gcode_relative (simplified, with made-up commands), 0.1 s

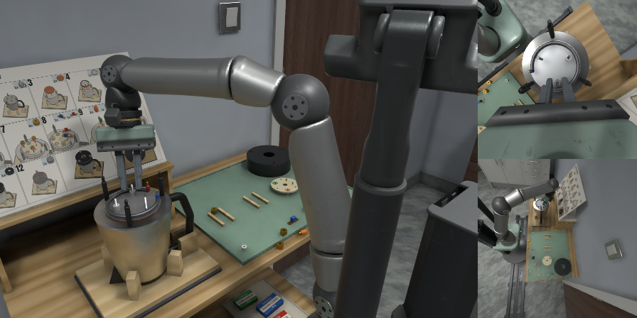R 422 240 226, -26 15 -95, 50 87 0, 18. Base. Camera -241 482 620, 70 -56 -45, -63 -78 0

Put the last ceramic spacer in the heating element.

G91 G1 X3.2 Y-6.4 Z18.8 A-0.5 B-0.5 C-2.0 S18.3
